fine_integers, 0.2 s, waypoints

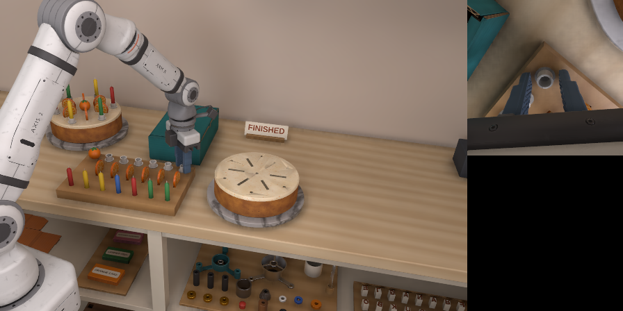R 581 -135 45, 0 0 -100, -56 -83 0, 33. Base. Camera -398 -674 752, 80 32 -52, 39 -92 4
58063,-13505,4479,-30063,9114,64,3269,0,0,0

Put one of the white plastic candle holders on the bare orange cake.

58084,-13548,4500,-30102,8977,53,0,-26,0,1
